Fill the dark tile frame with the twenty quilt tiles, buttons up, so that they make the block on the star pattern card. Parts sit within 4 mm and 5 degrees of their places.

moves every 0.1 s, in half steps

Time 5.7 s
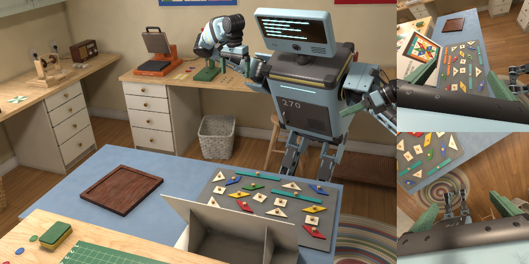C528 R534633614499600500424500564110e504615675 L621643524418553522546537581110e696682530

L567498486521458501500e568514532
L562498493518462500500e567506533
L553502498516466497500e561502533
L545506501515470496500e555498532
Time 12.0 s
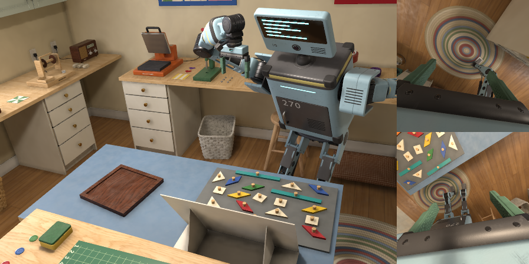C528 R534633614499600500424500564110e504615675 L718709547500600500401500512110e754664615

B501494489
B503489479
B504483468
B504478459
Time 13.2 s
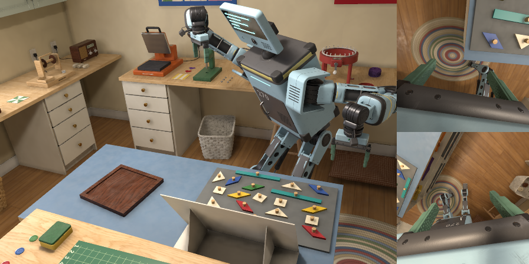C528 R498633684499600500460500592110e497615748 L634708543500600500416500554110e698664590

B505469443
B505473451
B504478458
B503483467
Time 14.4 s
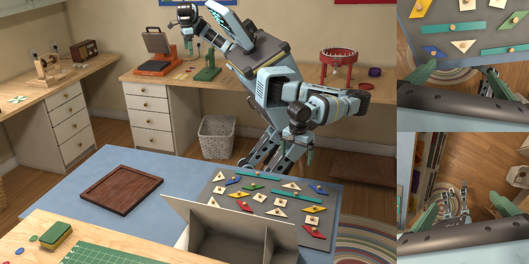C528 R480633720499600500478499598110e494615785 L587708555499600500428499569110e658664588

B544476491
B549474489
B553472489
B556470489
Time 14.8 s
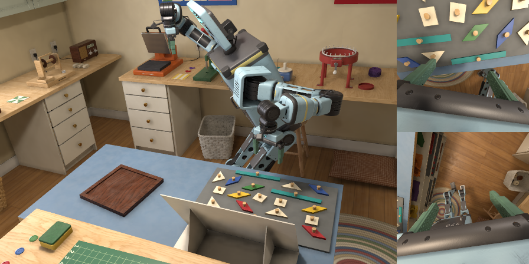C528 R456633730499600500481499598110e474615794 L558708562500600500430500572110e631664592

B559469488
B561468487
B560468487
B559468488
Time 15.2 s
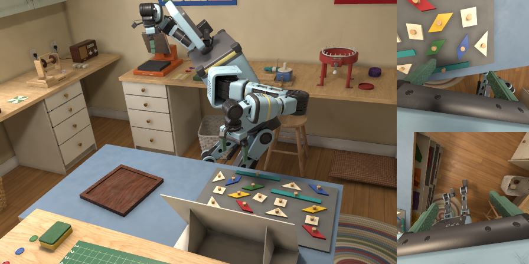C528 R428633743499600500485500599110e449615807 L523708571500600500433500574110e598664598

B557469489
B554471489
B549474489
B545477490
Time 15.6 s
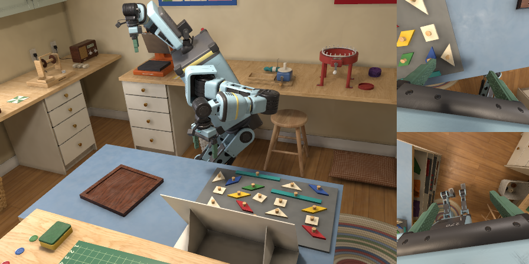C528 R407633754499600500488500599110e427615819 L497708580500600500435500576110e569664605

B539480492
B532483494
B524487495
B517491497
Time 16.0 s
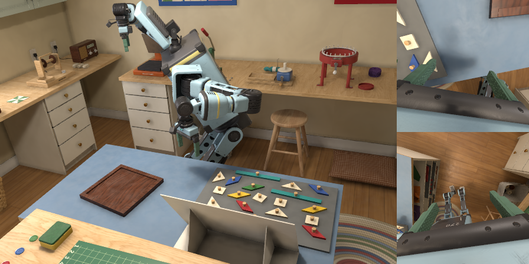C528 R391633763500600500490500600110e413615826 L477708586500600500437500578110e551664610

B509496498
hold
hold
hold
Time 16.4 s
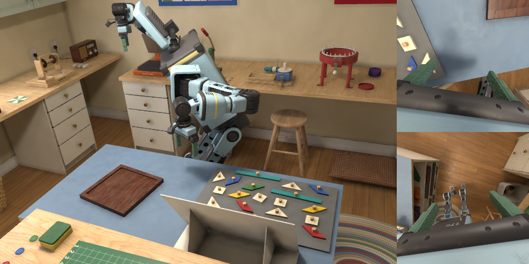C528 R390633763499600500490500600110e411615827 L476708586500600500437500578110e548664611

hold
hold
hold
hold
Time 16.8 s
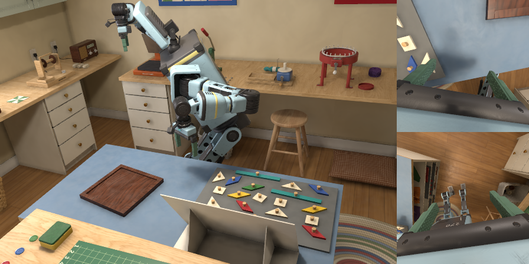C528 R390633763499600500490500600110e411615827 L476708587500600500437500578110e548664611

hold
B502504500
B506512501
B511520501
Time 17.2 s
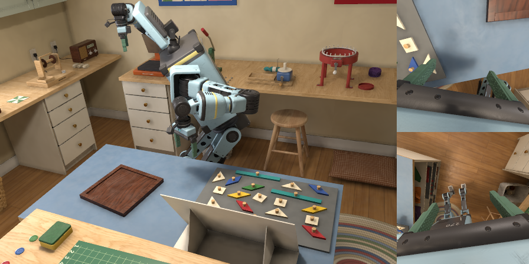C528 R389633760499600500490500600110e410615825 L475708584499600500437500578110e548664608

B515526501
B517530501
B517531501
B515529501
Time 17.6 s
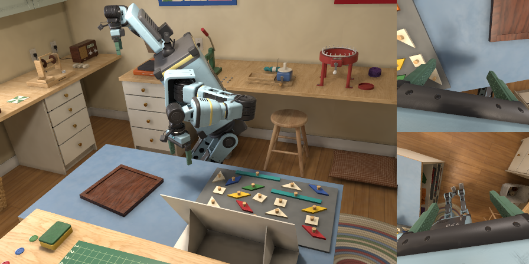C528 R384633747499600500490500599110e404615811 L470708571500600500437500578110e542664596

B513524501
B510518501
B506510501
hold
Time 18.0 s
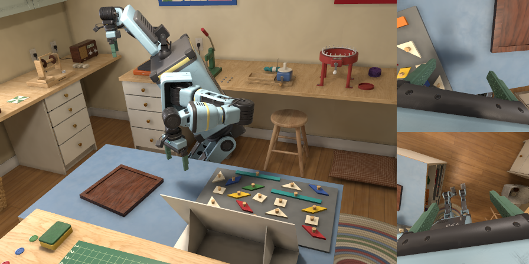C528 R380633737499600501490499599110e400615802 L466709562500600500437499577110e539664587

hold
hold
hold
hold
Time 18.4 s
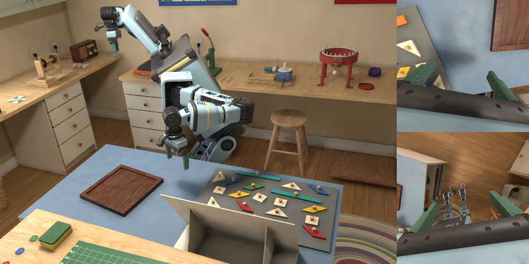C528 R380633738499600500490500599110e400615803 L467708563500600500437500577110e539664587

hold
hold
L519502496500498500460e507520513
L537506490500496500460e521534530
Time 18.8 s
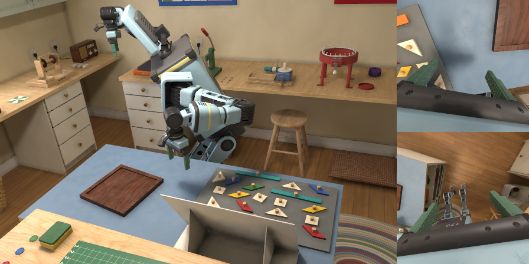C528 R380633738499600500490500599110e400615803 L469709562500600500436500577096e540666588

L560510487500496500460e529528547
L576514482500494500460e534520560
L589516480500492500460e535514568
L595514476500492500466e534506570
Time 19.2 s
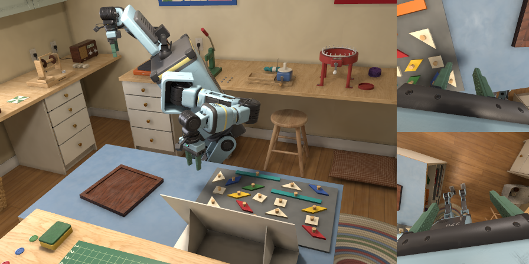C528 R380633738499600500490500599110e400616802 L484712558499600500433499574046e547671601

L599514477500492500500
L599518477500492498500
L599518475498492498500
L599516475498492500500
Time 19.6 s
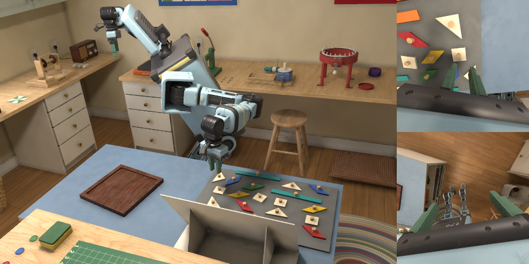C528 R380633738499600500490500599110e400615803 L509716552499600500428499569026e552672614

L597516477500492500500
L597516477500492498500
L597516475498492498500e504502519
L597516477498490500500e501508510
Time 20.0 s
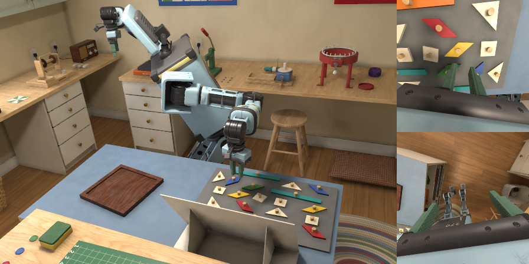C528 R380633738499600500490500599110e400615803 L531720547499600500423499564026e554672620

L599516477500490500500
L599516475500492498500
L597516475498492498500
L597516475498492500500
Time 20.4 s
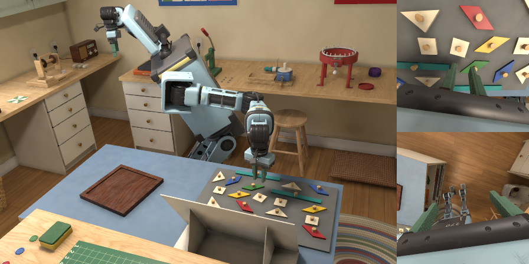C528 R380633738499600500490500599110e400615803 L553723542499600500419499559026e553671619

L599516475500492500500e493500475
L597518475500492498500e488506462
L595518474498492498500
L589516476498492498500
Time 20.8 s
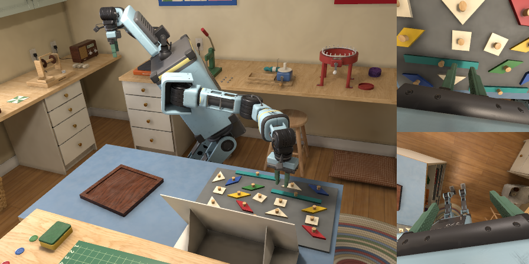C528 R380633738499600500490500599110e400616802 L574727537499600500416499554026e551672612

L577516478500494498500
L560520483500496498500
L536522488498496500500
L515524492
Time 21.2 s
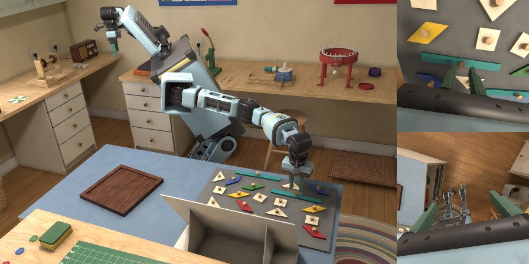C528 R380633738499600500490500599110e400616802 L585732534499600500414499551026e547671601

L502514496500500498500
L500504498
hold
hold
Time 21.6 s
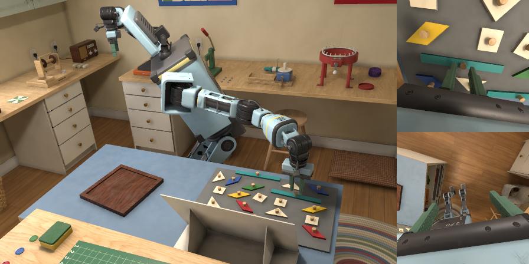C528 R380633738499600500490500599110e400616802 L586733534500600500414500551026e546672600

L498510500
L498520502
L498524502
L500522500
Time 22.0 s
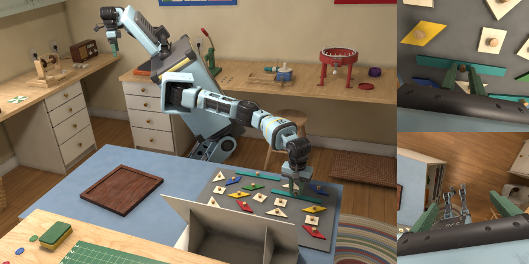C528 R380633738499600500490500599110e400616802 L585737535500600500414500551026e546674600

L500516498
L500508498
hold
hold
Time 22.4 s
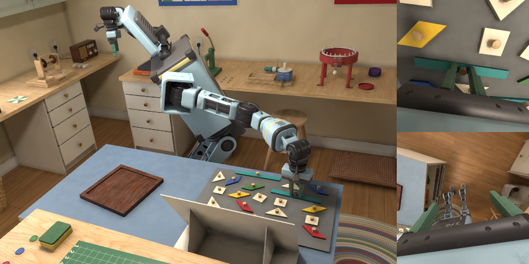C528 R380633738499600500490500599110e400616802 L585739534500600500414500551026e545675599

L500500502500500500474
hold
L500500500
hold
hold
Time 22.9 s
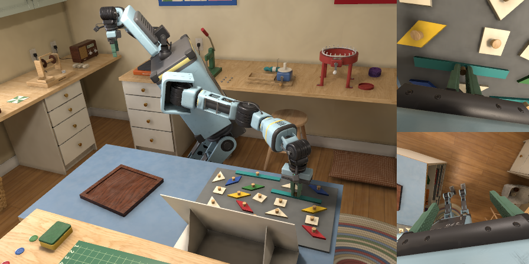C528 R380633738499600500490500599110e400616802 L585739534500600500414500551013e545675599

hold
L500482500
L496460502
L477446506e519480530
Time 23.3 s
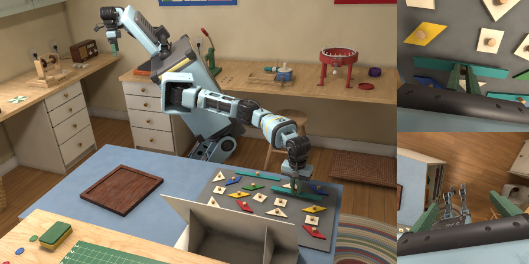C528 R380633738499600500490499599110e400616802 L584733534500600500414500551013e546672601

L455446509e523484543
L428466512500502500500e522494551
L405488518e518510556
L395498520500502502500e513518546
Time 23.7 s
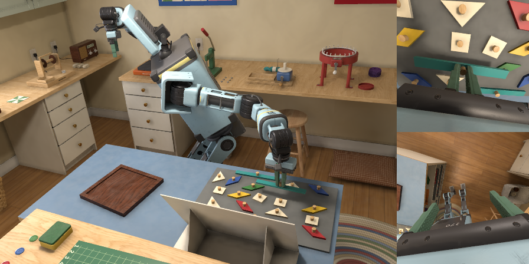C528 R380633738499600500490500599110e400615803 L567727538501600500415501552013e551672612

L393500518
L393500520502502502500
L393500520502502502500
L395500518e499516506
